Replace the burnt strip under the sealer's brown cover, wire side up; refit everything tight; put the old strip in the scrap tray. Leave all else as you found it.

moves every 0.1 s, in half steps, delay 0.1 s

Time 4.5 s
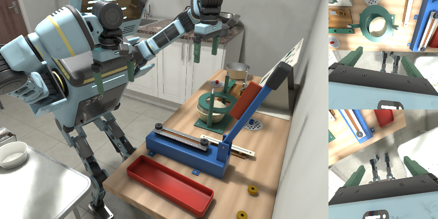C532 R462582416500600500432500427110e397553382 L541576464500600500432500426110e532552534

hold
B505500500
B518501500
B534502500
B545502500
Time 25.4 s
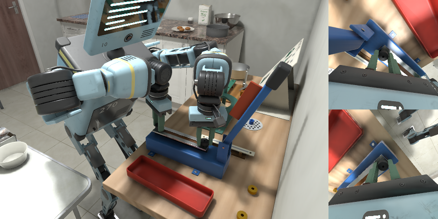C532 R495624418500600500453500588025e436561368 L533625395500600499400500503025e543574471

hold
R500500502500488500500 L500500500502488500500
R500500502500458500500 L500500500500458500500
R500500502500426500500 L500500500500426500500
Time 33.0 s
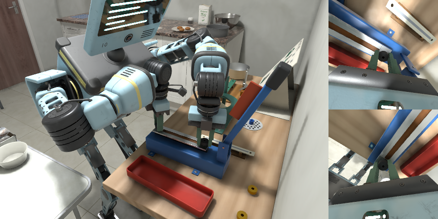C532 R495624418500600500543500410025e442582363 L533625395500600500600500492025e537562472

Re500492502 L500492500500488500500
hold
hold
R500500500500500500500 L500500500500500500500
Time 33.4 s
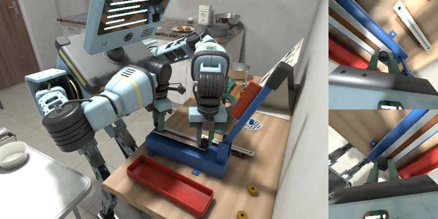C532 R495624418500600500549500413025e441582363 L533625395500600500600500497025e537562471

hold
hold
hold
R500500500500500500510 L500500500500500500510
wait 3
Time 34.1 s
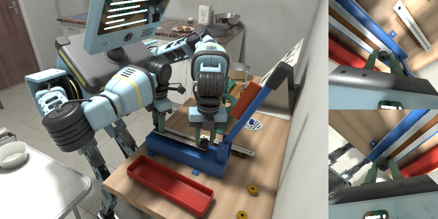C532 R495624418500600500549500413035e441582363 L533625395500600500600500497035e537562471

R500500500500508500500 L500500502500506500500
R500498500500538500500 L500498500500536500500
R502496502500570500500 L500494500500568500500
R502498502500592500500 L500496500500592500500
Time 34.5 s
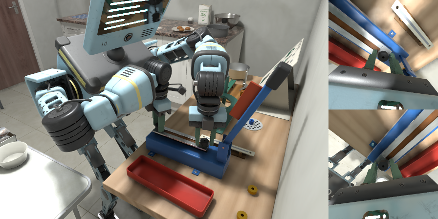C532 R495624418500600500530500405035e441581363 L533625395500600500598500478035e538563472

R500500500500604500500e492474503 L500500500500604500500
R500500500500608500500 L500502500500608500500
R500500500500610500500 L500500500500610498500e506510501
R500502500500610500500 L500502500500610498500
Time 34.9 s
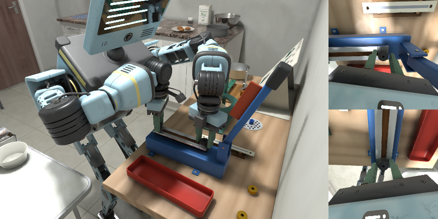C532 R495624418500600500454500411035e440576364 L533625395500600500554500416035e540567472

R500500500500610500500 L500502500500610500500
R500500500500610500500e492476505 L500502500502610500500
R500500500500610500500 L500500500500610500500
R498500500500610500500e491470507 L500500500500610500500e504510500
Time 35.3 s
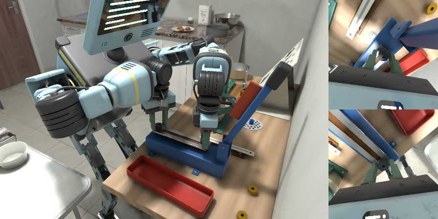C532 R495624418500600500403500475035e438571365 L533625395500600500473500404035e542571471

R500500500500610500500 L500502500500610498500
R500500500500610500500 L500502500500610498500
R500502500500608500500e493470511 L500500500500608500500
R500502500498598500500 L500500500500598500500
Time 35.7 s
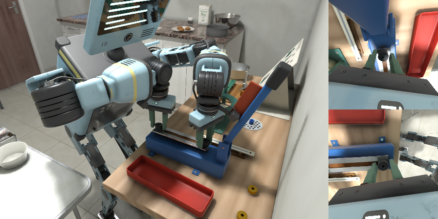C532 R495624418500600500417500555035e437564367 L533625395500600500410500456035e543573471

R500500500498582500500 L500500500500582500500
R500500500500550500500 L500502500502548500500
R500500500 L500500500500516500500
L500500500
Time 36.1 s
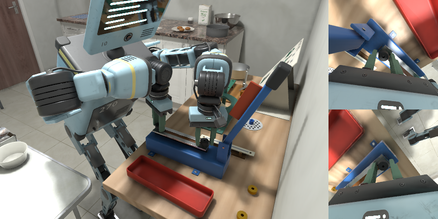C532 R495624418500600500453500588035e436562368 L533625395500600500400500503035e543575471

hold
R500500500500500498488 L500500500500500500488
R500500500
hold
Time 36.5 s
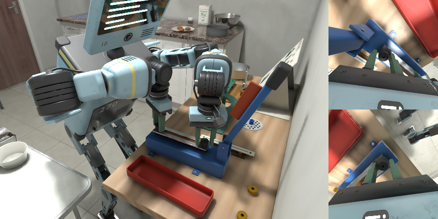C532 R495624418500600500453500589025e436562368 L533625395500600500400500504027e543575471

hold
R500500500500494500500 L500500500500494498500
R500500500500464500500 L500500500500464500500
R500500500500432502500 L500500500500432500500e496488500
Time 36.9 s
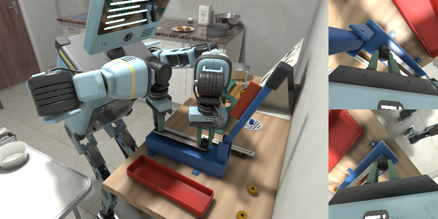C532 R495624418501600500449500586025e436563367 L533625395500600500400500498026e543575471

R500500500500408502500 L500500500500408500500
R500500500500396500500e505524492 L500500500500396500500
R500500500500392500500 L500500500500390500500
R500500500502390500500 L500500500500390500500e492482501
